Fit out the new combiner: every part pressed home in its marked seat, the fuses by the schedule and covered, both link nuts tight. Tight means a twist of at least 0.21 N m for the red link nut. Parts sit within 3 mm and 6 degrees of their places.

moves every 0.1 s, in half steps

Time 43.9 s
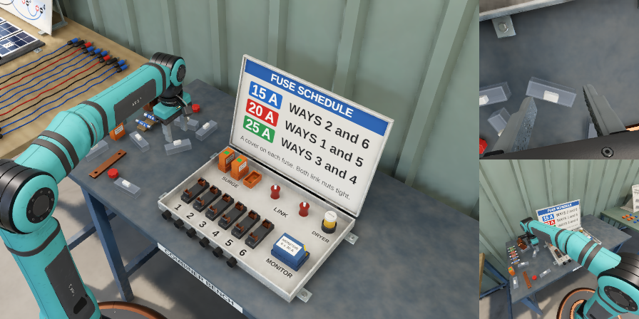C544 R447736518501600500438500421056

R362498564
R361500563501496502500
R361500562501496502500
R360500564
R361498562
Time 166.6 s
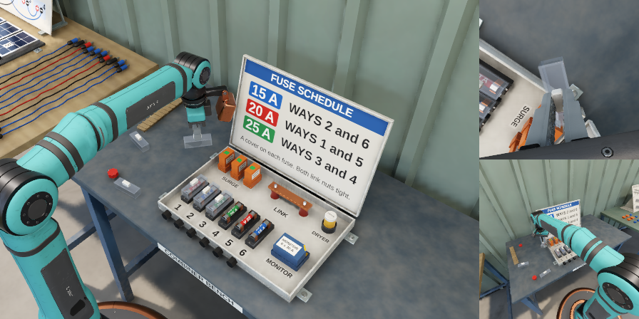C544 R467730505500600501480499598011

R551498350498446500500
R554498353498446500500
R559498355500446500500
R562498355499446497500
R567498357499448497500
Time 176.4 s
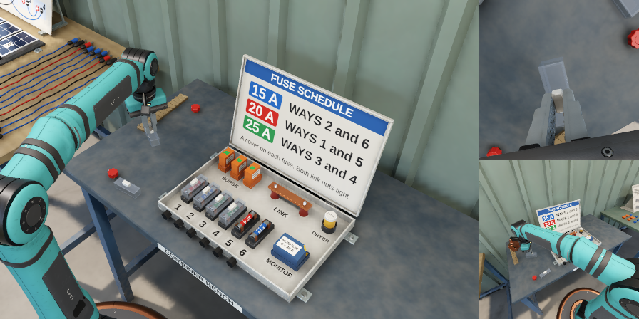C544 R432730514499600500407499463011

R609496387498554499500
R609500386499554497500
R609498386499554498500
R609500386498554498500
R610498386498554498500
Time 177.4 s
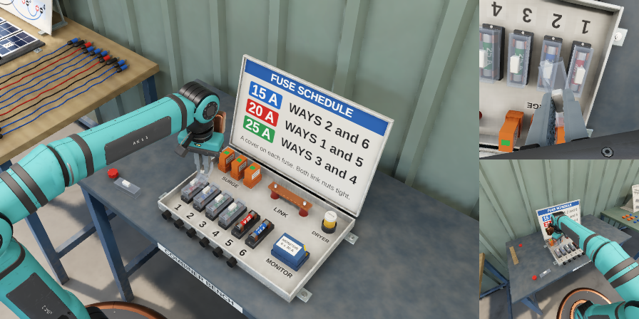C544 R474730471499600501406499533011

R611500384498552499500
R610500385499550498500
R607508388499546498500
R603520393499540498500
R585536410499530498500
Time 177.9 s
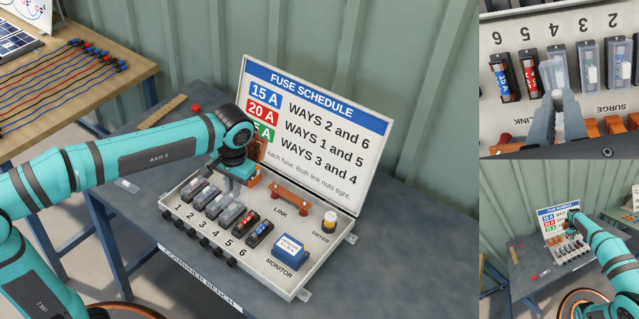C544 R495732451499600501420499560011

R561546437499520498500
R534542463
R516528482
R505514490499502498500
hold
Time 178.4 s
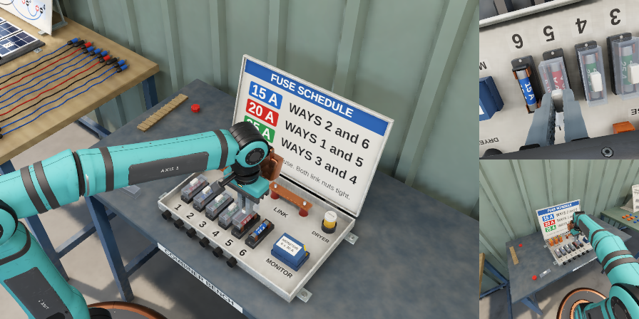C544 R501738444500600500424500565011

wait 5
R497496500
hold
hold
R497508500
R497518500
R497526500
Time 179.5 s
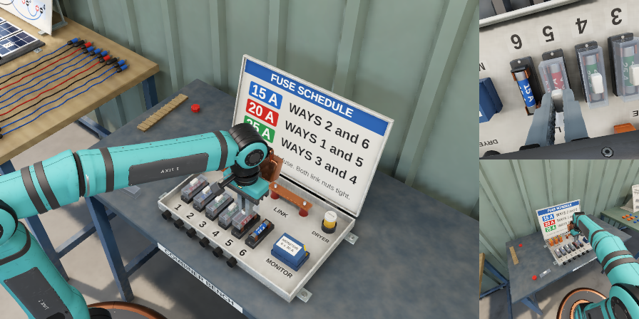C544 R501740444500600500424500565011

R497528500
R497528500
R497526500
R497526500
R499528498
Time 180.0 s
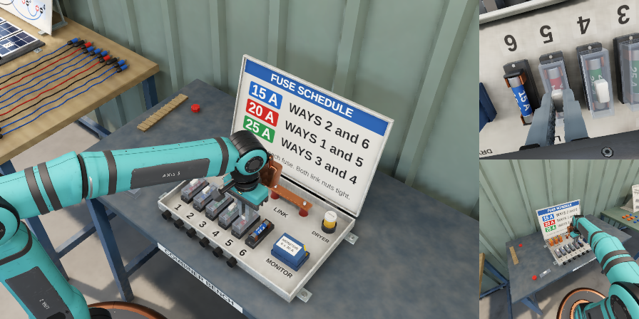C544 R501745444500600500424500565011

R497530497
R499536498
R497538500
R497534500
R497520500
R497504500
R497500500
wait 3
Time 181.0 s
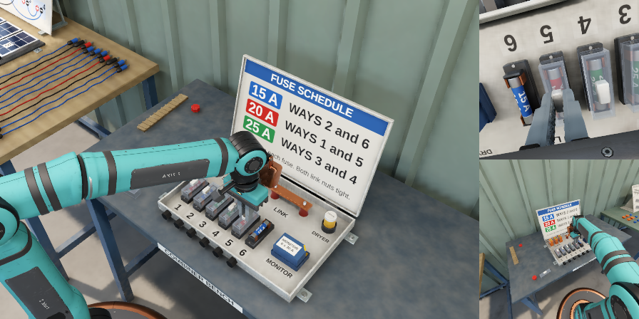C544 R501746444501600500424501565011

R497500500501500502513
R497498500
R497496497
R497490497
R497474497
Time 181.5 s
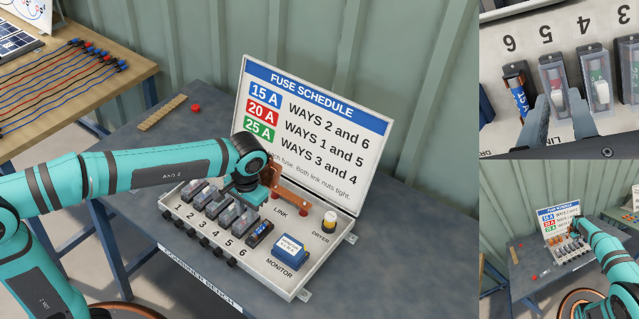C544 R501746444500600500424500565024

R494460500500502500500
R478454508500508500500
R456458517500516500500
R430470527500528500500
R412480535500538500500
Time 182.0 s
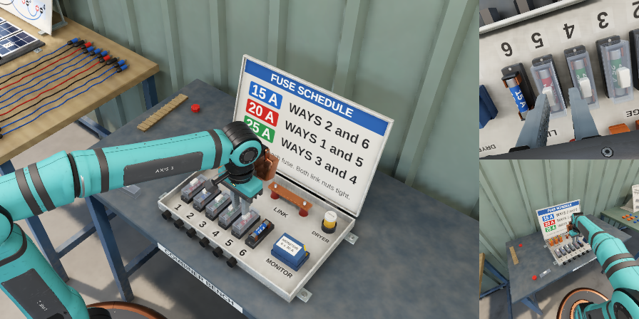C544 R496739446500600500429500570024

R401488539500546500500
R396492540500550500500
R395496541500550500500
R395498542500550500500
R395498542502550501500
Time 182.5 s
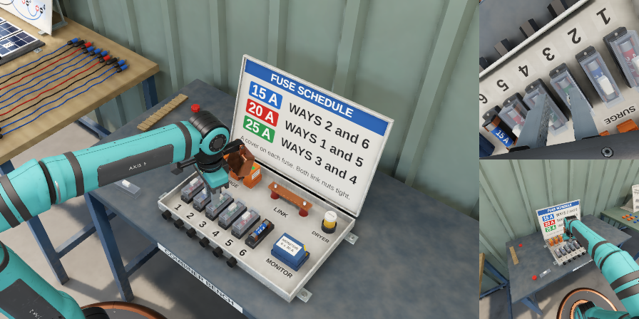C544 R477738454500600500454501589024

R396498541502552501500
R395498542502552501500
R396498542502552501500
R395498542499550502500
R396498540500550502500
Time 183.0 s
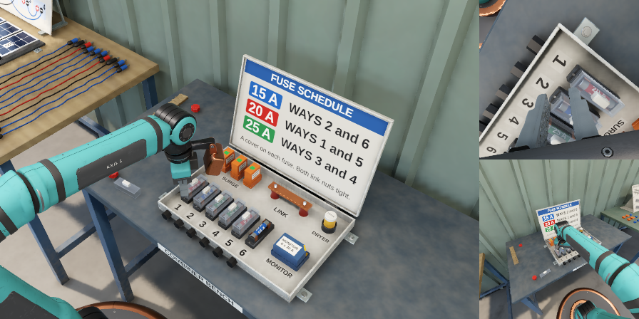C544 R457738463501600500487500599024

R396498541500550502500
R397498541502552502500
R396498542502552502500
R397498541502552502500
R397500541500550502500
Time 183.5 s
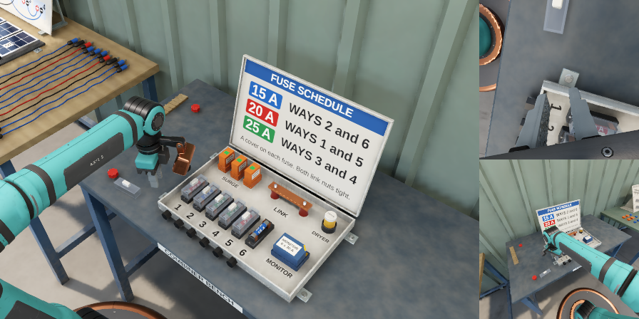C544 R437737471500600500521500598024

R396500542500550502500
R395506542501550502500
R400510540501548502500
R417520534501540502500
R439524525501528502500
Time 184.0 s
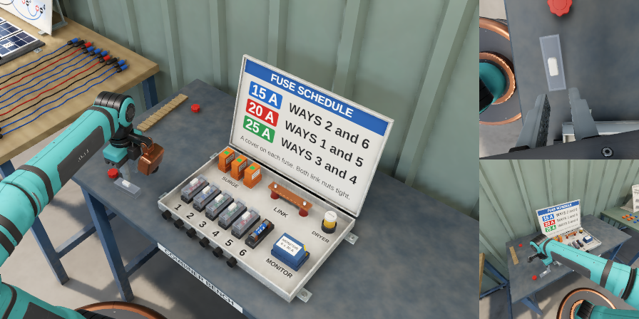C544 R418739479500600500550500586024

R464520514
R483512506500508500500
hold
hold
hold
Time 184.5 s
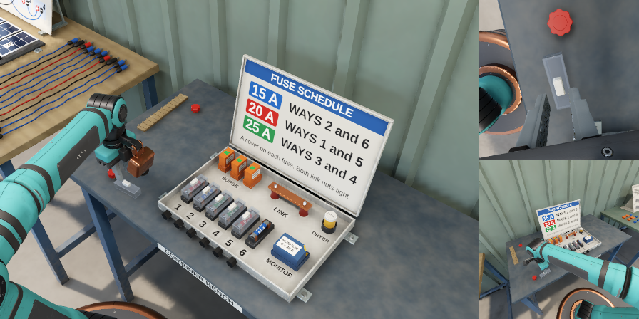C544 R414742481500600500557500582024

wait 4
R501498497
hold
hold
R499512498
R499526498
R499540498
R499546498
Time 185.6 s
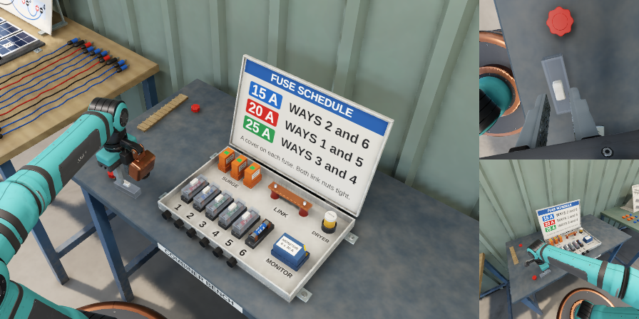C544 R414746481500600500557500582024

R499542498
R501534497
R501520497
hold
hold
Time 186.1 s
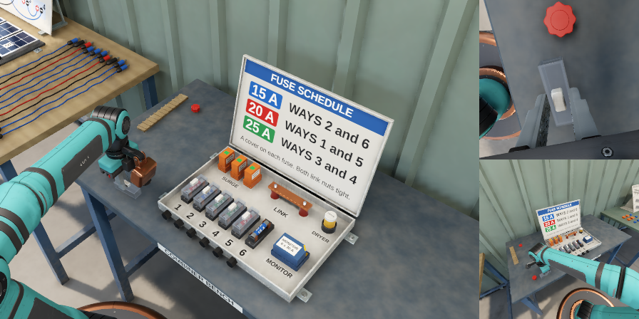C544 R414751481500600500557500582024

hold
hold
R499498498500498500476
hold
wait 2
R499486498
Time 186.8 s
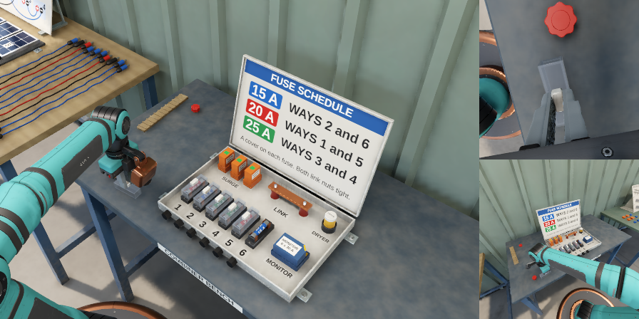C544 R414752481500600500556500583011

R501464497
R508434494501492502500
R521404488501478502500
R543394478500464500500
R570402465500454500500
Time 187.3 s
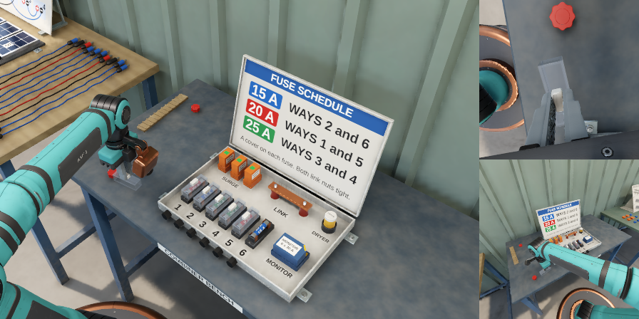C544 R417740479499600500549500587011

R598426454499450498500
R617454444500448500500
R628476438499448498500
R635492436499448498500
R637498436500446498500
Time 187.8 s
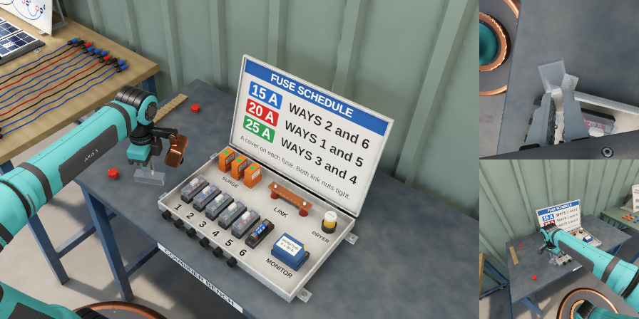C544 R438730470499600500517500599011

R637500436500446498500
R638500434500446498500
R638500434500446498500
R637500432500446498500
R639500434500446498500
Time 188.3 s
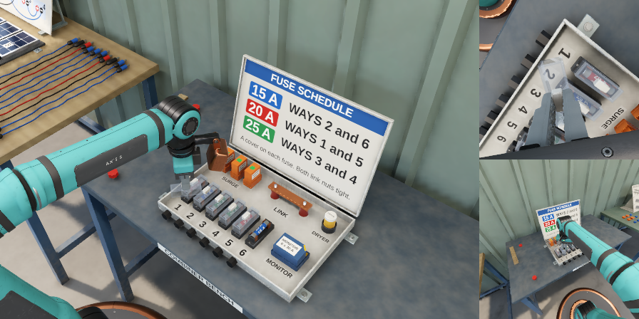C544 R464730458499600500481499598011

R639500433498446498500
R638500433499446498500
R638500435499446497500
R638502435499446497500
R634510436499446497500
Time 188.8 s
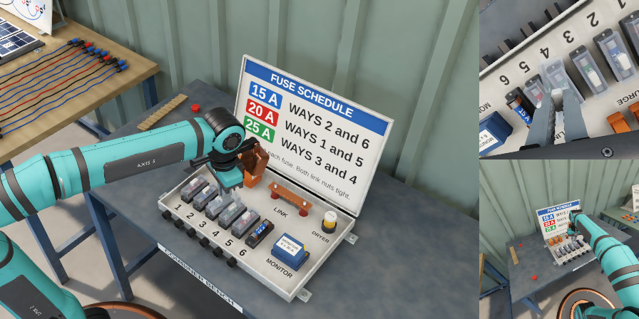C544 R490730446499600500448499585011

R629522438499448497500
R607536449500454497500
R577546462500464500500
R543542477500476500500
R520528489
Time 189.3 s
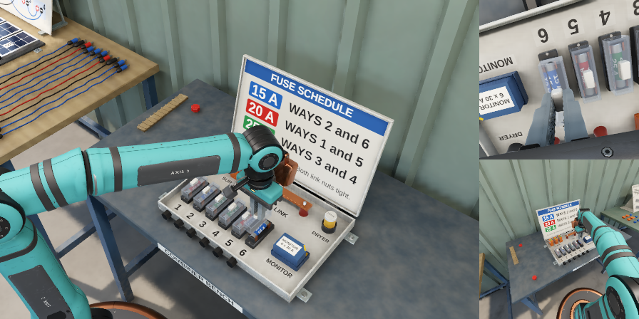C544 R509737437499600500426499567011

hold
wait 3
R497498500
hold
hold
R494498500
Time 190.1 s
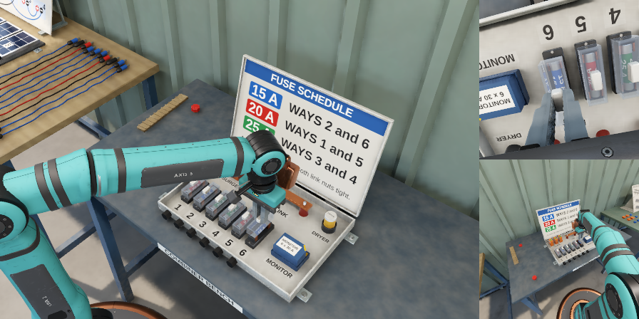C544 R510738437499600500425500566011

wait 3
R497496500
hold
hold
R499508498
R499518498
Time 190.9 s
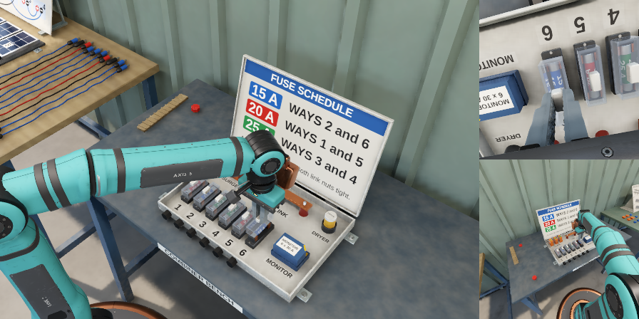C544 R510739437499600500425500566011

R499526498
R499528498
R497526497
R496526498
R497526500
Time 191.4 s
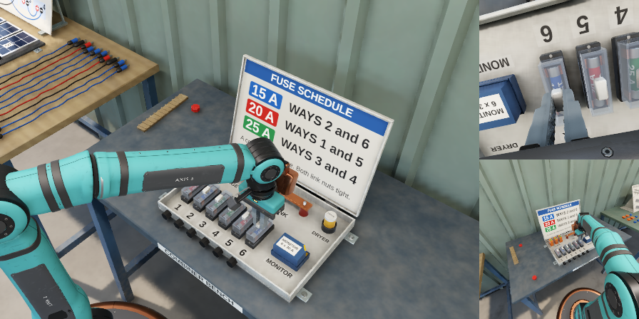C544 R510745437499600500425500566011

R497528500
R497530500
R497534500
R497536500
R497534500
R497518500
R497504500
R497500500
hold
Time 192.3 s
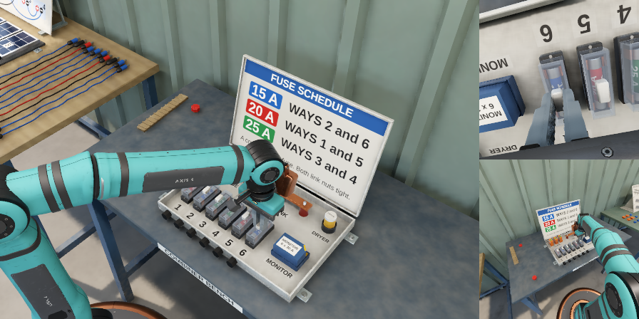C544 R510746437500600500424500566011

R497500500500500500500
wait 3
R497498500500500500523
hold
R497496500
R497490497
R497474497
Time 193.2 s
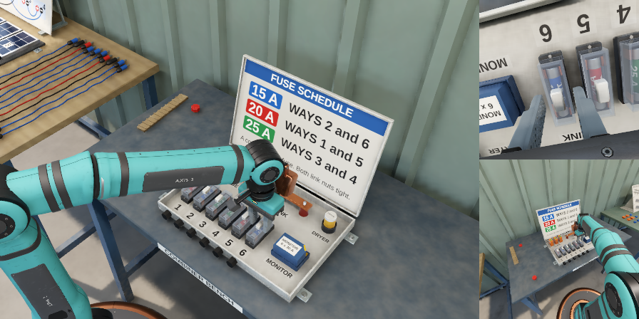C544 R510745437500600500424500565034

R493458501
R474454512500498500500
R449458526500494500500
R415470542500490500500
R389480555500484500500
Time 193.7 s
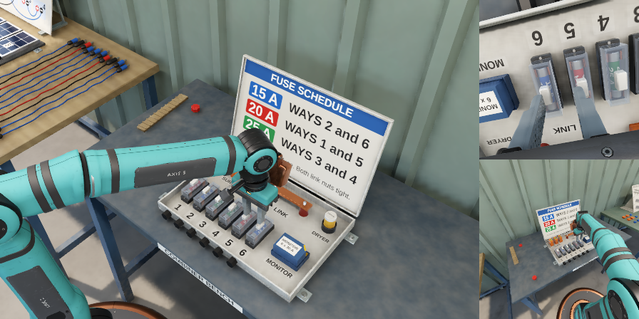C544 R504739440500600500423500564034

R373490566500476500500
R366494569501470502500
R361498572501462502500
R360498572501456502500
R361498572501452502500
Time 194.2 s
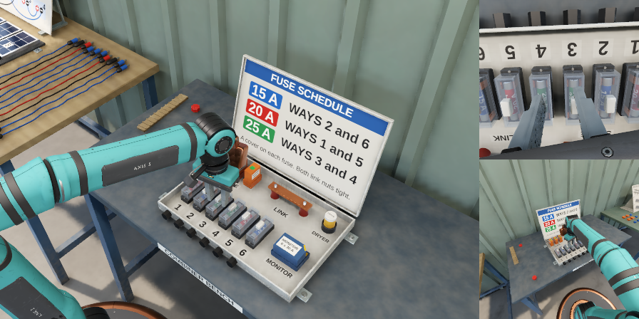C544 R480738453500600499412501547034

R362498572501448502500
R362498572503448501500
R360498572503446501500
R361498573502446501500
R361498572500446502500
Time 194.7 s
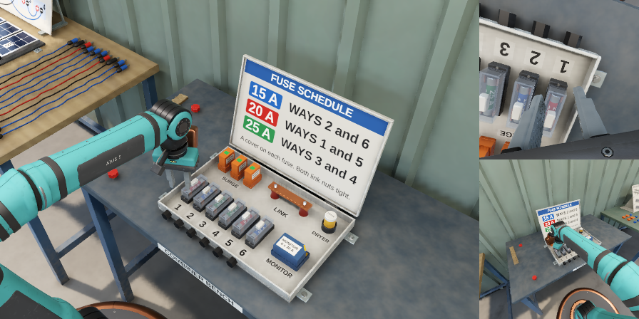C544 R453737467501600499401501515034

R361498571500446502500
R361498571500446502500
R363498571502448502500
R361498573502452502500
R361500574502456502500
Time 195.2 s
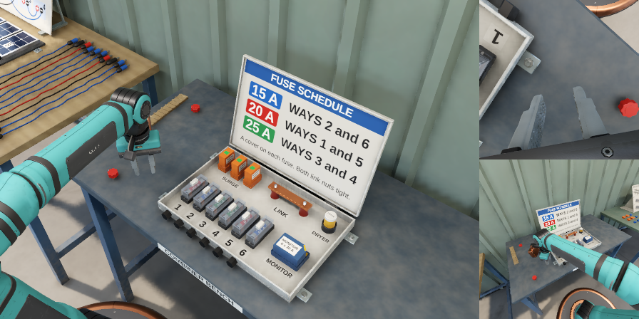C544 R428737481501600499402501480034

R361504572502462502500
R368516569501470502500
R380530561501476503500
R411544546501484503500
R441548530501490503500
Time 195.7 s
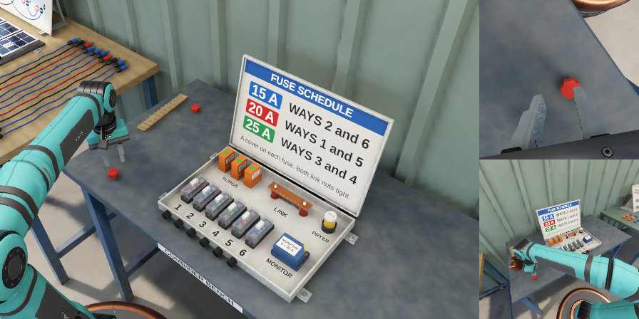C544 R404741494501600500408501461034

R470536513
R487522505
hold
R498502499500498500500
hold
